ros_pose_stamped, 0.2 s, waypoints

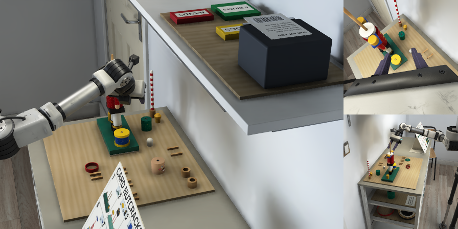R 751 -112 217, 33 62 -71, 88 -48 0, 56. Base. Camera 351 -1685 1044, 28 83 -48, 95 -32 -1
pose: {position: {x: 0.7512, y: -0.1116, z: 0.2167}, orientation: {x: -0.796, y: -0.473, z: -0.324, w: 0.195}}
gripper: {position: 0.0561}
base: {forward: 0.0000, left: 0.0000, turn_left: 0.000}

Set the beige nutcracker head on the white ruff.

pose: {position: {x: 0.7589, y: -0.1326, z: 0.1945}, orientation: {x: -0.837, y: -0.413, z: -0.320, w: 0.159}}
base: {forward: 0.0001, left: -0.0001, turn_left: 0.000}
